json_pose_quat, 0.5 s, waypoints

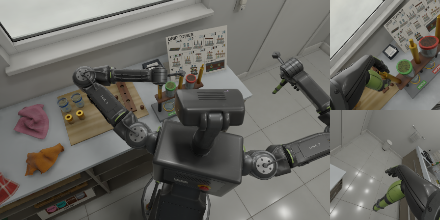R 488 -373 1135, 0 1 -100, 58 -82 -1, 96, tips 15 -12 123, 21 106 124, 4 106 125, -13 107 122, -28 104 102. L 398 230 1082, 2 -2 -100, -91 -41 -1, 14, tips 15 -30 124, 24 -59 125, 6 -59 125, -10 -43 55, -22 -42 51. Base. Camera -262 68 1941, 51 10 -85, 23 -97 3
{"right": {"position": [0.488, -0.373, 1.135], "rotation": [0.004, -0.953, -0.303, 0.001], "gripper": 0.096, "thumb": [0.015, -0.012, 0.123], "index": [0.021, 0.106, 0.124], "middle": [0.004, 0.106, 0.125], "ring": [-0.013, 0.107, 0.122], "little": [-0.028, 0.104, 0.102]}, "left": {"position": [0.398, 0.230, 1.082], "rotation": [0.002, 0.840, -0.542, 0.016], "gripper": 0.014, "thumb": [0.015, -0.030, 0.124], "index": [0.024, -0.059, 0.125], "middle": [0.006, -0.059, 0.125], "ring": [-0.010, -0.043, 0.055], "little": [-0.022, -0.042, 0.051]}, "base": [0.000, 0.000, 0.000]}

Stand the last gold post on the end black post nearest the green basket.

{"right": {"position": [0.489, -0.372, 1.135], "rotation": [0.003, -0.953, -0.303, 0.002]}, "left": {"rotation": [-0.001, 0.840, -0.542, 0.012], "gripper": 0.023, "thumb": [0.015, -0.024, 0.124], "index": [0.024, -0.065, 0.125], "middle": [0.006, -0.064, 0.125], "ring": [-0.010, -0.044, 0.055], "little": [-0.021, -0.041, 0.052]}}
